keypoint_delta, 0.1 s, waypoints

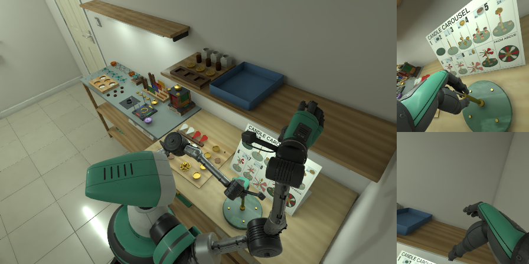R 226 456 481, 18 64 75, 58 -68 45, 96, tips 15 -12 123, 21 106 124, 4 106 125, -13 107 122, -28 104 102. L 125 973 559, 3 100 -1, -36 0 -93, 6, tips 16 -34 124, 24 -55 125, 6 -54 125, -10 -41 64, -21 -39 58. Base. Camera 1133, -6 70 71, 100 9 0

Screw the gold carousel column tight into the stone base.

R500500500499500502500500501i500500500m500500500r500500500 L500499501497501505501501491t500490497i499506498m500504498r500500497l501499497 B500500500
